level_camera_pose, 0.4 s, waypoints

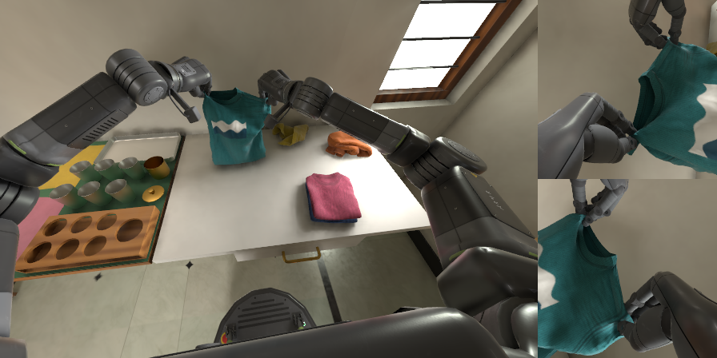R -9 282 570, -16 74 66, -61 -60 52, 0, tips 14 38 123, 22 50 126, 3 48 126, -13 47 122, -28 49 110. L -196 250 540, -18 75 64, -64 40 -65, 0, tips 15 -44 124, 22 -56 127, 4 -50 127, -13 -47 122, -28 -49 109. Base. Head -8 48. Camera 1381, 0 77 64, 100 -1 0
R498570393484574566439440552000t500500500i500500500m500500500r500500500l500500500 L451562385482575564436540435000t500500500i500500500m500500500r500500500l500500500 B500500500 E500500

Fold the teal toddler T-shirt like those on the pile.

R500583380484574565438441552000t507537479i496474486m503486492 L453575373483575563435540435000t506459474i497530485m502516491r500499500
